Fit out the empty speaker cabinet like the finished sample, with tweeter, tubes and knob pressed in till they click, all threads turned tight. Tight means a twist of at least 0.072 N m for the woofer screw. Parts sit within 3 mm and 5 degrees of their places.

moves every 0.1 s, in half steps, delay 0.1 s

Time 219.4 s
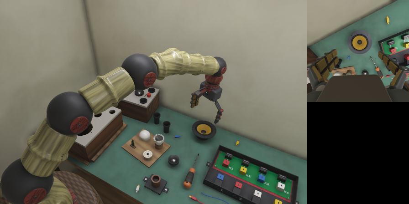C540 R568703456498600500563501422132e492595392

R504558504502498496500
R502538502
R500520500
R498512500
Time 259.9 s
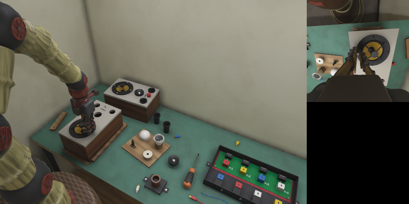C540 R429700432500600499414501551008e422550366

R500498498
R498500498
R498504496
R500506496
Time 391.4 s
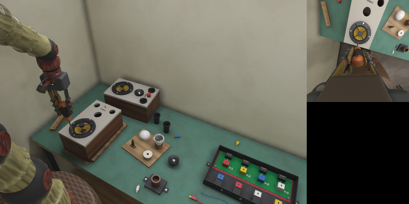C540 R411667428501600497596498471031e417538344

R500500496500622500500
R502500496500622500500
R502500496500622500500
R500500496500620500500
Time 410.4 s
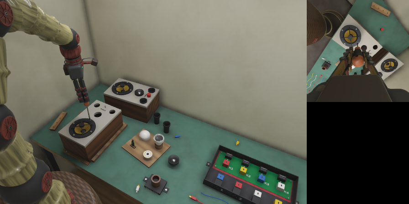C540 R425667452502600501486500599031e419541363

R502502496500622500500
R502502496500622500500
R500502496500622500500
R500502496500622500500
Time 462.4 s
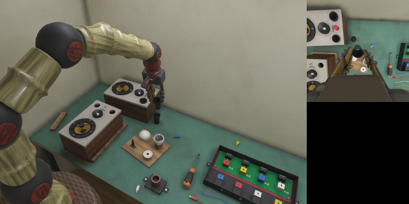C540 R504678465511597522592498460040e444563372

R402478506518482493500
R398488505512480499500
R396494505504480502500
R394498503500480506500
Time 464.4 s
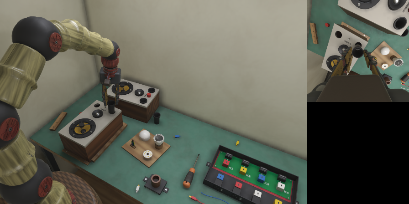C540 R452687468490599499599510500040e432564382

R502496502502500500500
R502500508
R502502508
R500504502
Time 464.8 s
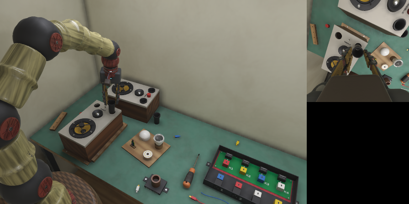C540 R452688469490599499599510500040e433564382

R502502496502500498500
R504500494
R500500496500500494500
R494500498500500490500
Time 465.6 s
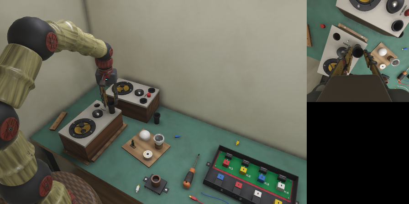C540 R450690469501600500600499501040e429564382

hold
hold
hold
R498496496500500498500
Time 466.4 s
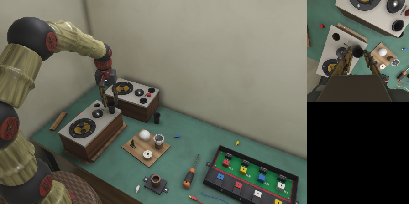C540 R450692469501600500600499501040e429565383

R500542498
R500542498
R500534496
R500522496
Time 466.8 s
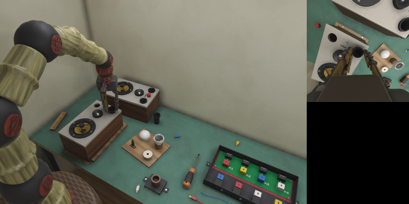C540 R450701469501600499600499501040e430569386

R500516496
R500512494
R500512494
R500516492
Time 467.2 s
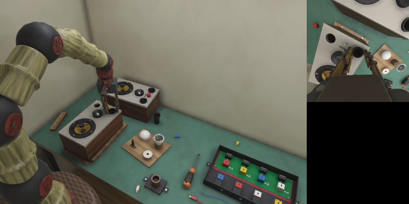C540 R450702469501600500600499501040e430569387

R500518492
R500520492
hold
hold
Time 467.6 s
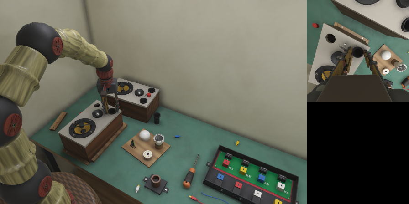C540 R450703469501600501600499501040e431570388

R500510492
R500500494
R500494494
R500490496
hold
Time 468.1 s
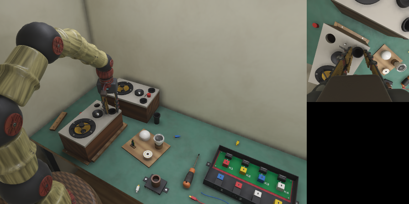C540 R450703469501600500600499501040e430569387

hold
hold
R502492496500500500512
hold
hold
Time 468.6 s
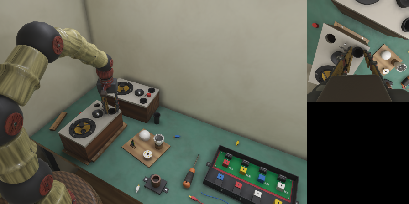C540 R450703469501600500600499501040e430569387

hold
R500496496
hold
hold
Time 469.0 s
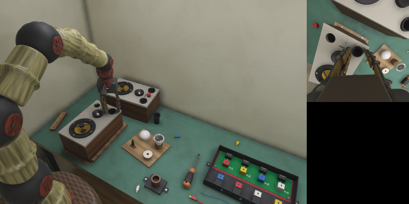C540 R450702469501600500600499501052e430569387

hold
hold
R500476498514514499512
R502454498530528495500
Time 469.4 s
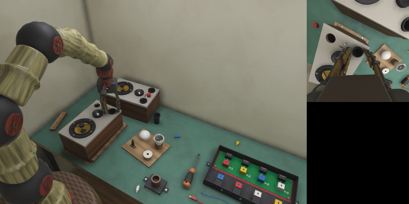C540 R450701469501600503600499497052e430568385

R506428498538540496500
R512420497538548500500
R532426505534552504500
R553446512528552505500
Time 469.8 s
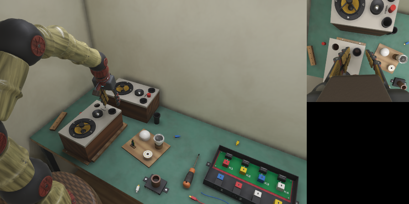C540 R452688469507596525595501470059e427561371

R579466520522550507500
R597480520518550509500
R609486519516550509500
R611490517516550509500
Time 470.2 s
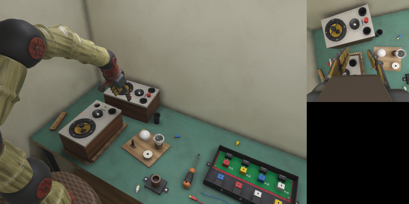C540 R469683474513592536578513438064e429560366

R611494517514550509500
R611500517509550512500
R607504517503550514500
R601510515497550518500
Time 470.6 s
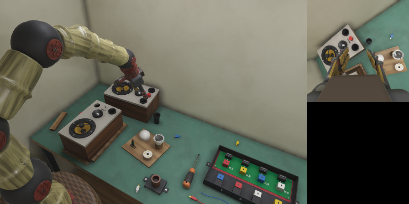C540 R492682478519591537549524416064e437563372

R582522512489550522500
R560538507483552527500
R534562502479552529500
R518578499475550527500
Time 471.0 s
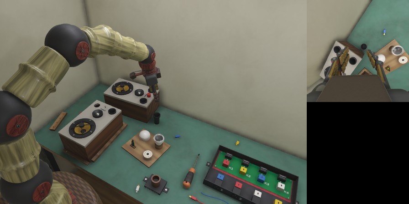C540 R508691481512597519506518402064e452573388

R504586496475542521500
R500580496479532517500
R498562494485520511500
R498538494492510506500
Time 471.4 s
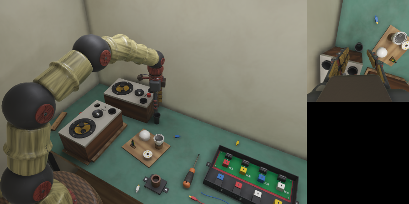C540 R508708481501600501481501402064e460586401

R498518496
R498510496
R500504498500498500500
hold
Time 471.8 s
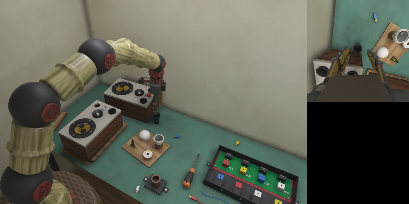C540 R508711481500600499480500402064e460588403

hold
hold
R500506496500506500500
R500518498500512500500
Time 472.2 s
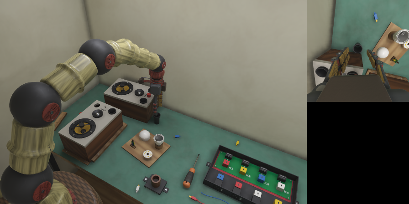C540 R508712481500600499479499402064e461589403

R498532498500512500500
R500534500500510500500
R500532498
R500524498502502500500
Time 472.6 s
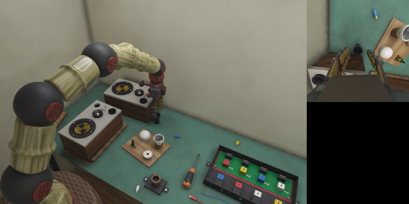C540 R508719481500600498472499404064e462593405

R500512496
hold
hold
R500496498500500500464
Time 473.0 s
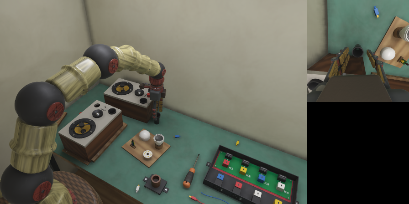C540 R508721481500600499472499404064e462594405

hold
hold
hold
hold
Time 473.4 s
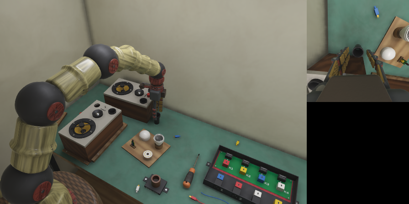C540 R508721481500600499472499404056e462594406

hold
hold
hold
hold
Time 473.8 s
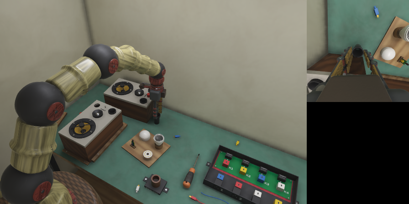C540 R508721481500600499472499404041e462594406

hold
hold
hold
R500478498
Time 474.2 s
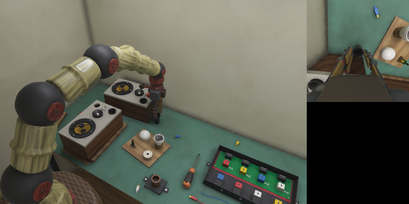C540 R508721481500600499472499404040e462594406

R500456498
R500426498
R498408496
R500394496502500500500
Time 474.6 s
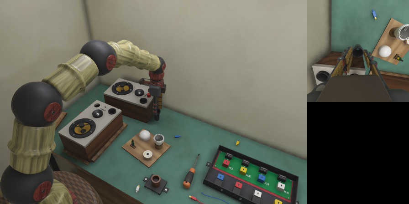C540 R508711481500600499472500404040e461590404

R500390496504500498500
R500392498514496493500
R496396498523490485500
R484412497529484481500
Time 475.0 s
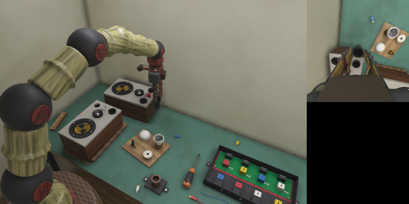C540 R508690481504600507474508404040e457577396

R468426499531480479500
R446452498529478481500
R428466499527478483500
R410480498521478489500
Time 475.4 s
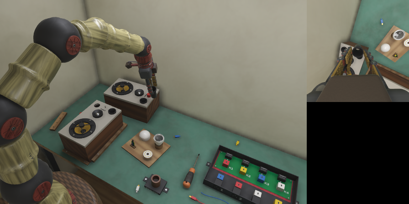C540 R498677481516593532493533406040e442562377

R400484498514478493500
R394490497508478498500
R390492497502476500500
R390494497500476502500
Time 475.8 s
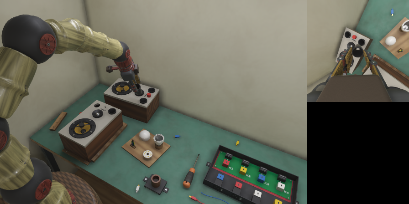C540 R476675481514590541509540409040e432558369

R392496495498478502500
R392500495498478502500
R390502495496476502500
R390504495494476504500
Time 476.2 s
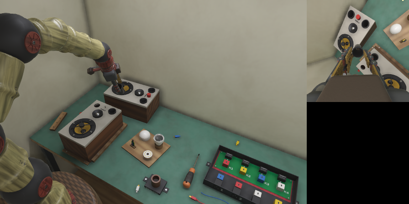C540 R453675481508591541524538411040e426556366

R392506495488478505500
R404510496480478505500
R418514496472478505500
R440526495468480507500
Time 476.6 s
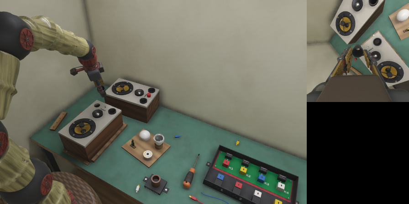C540 R433677481500595530537527411040e422557370

R460536494468482505500
R478534495474484503500
R488524495484488501500
R494514496492492502500
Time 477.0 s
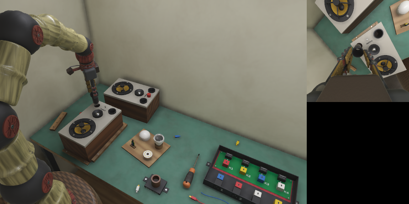C540 R427684481496599511547512412040e422561382

R496510494496494502500
R500504496
R500502498498498500500
R500500498
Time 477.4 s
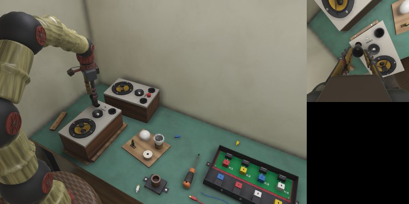C540 R427686480495599509549510413040e422562384

hold
hold
hold
R508500500
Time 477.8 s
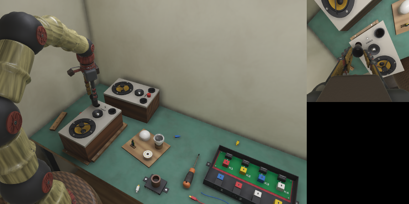C540 R427687480495600508549510414040e422562384

R512506503
R510508502
R504506498
R502502494
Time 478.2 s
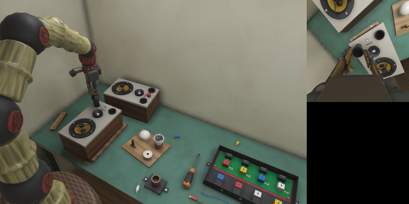C540 R428689481495600508549510414040e423563386

hold
R500498498496500496500
R498500502490500494500
R494504506488500491500
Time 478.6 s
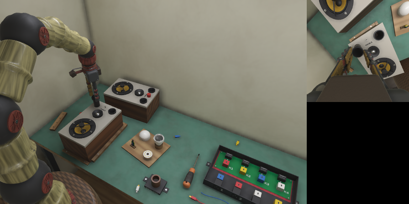C540 R428689481497600506550507413040e423563386

R496506506488500493500
R496504502
hold
R500496496
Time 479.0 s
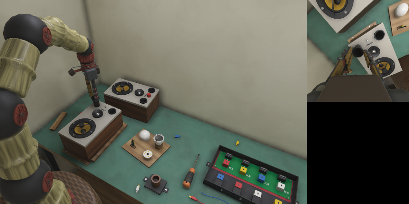C540 R428691482501600500550499413040e421566392

hold
hold
hold
hold
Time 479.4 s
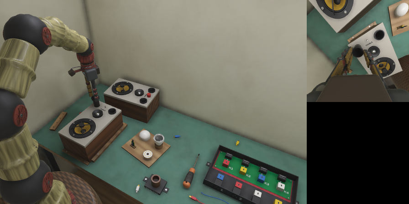C540 R428691482500600500550500413040e422566392

hold
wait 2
R500510498
R500524498
R500540498
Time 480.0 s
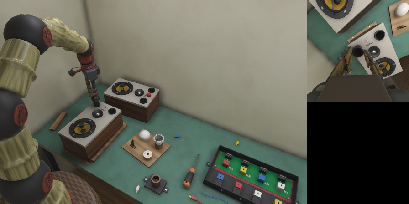C540 R428693482500600500550500413040e422567393

R500542498
R500538496
R500528496
R500518496
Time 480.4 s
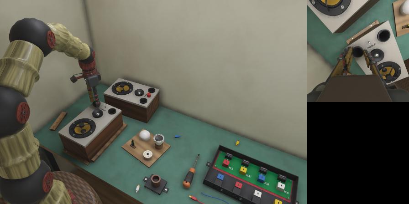C540 R428702482500600500550500413040e422571396

R500514496
R500516494
R500520494
R500524494
